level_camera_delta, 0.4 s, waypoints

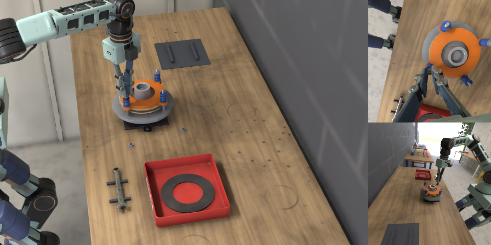R -186 1083 1500, 0 100 1, 70 0 72, 13. Base. Camera 1231, 0 63 78, 100 1 0

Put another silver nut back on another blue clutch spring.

R502504499500500500496 B500500500
